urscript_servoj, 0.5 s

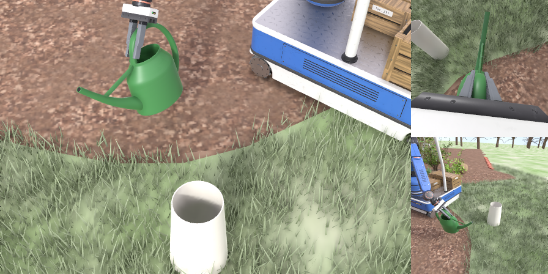R joints -61 48 100 85 30 78, 577 751 350, -22 61 -76, 96 2 -27, 26. Camera -523 1774 1618, 40 -52 -76, -80 -61 0
servoj([-1.0588, 0.8339, 1.7515, 1.4883, 0.5174, 1.3683])
rq_move(203)

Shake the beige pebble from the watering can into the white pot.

servoj([-1.1618, 0.8188, 1.7739, 1.5481, 0.6788, 1.5809])
rq_move(255)
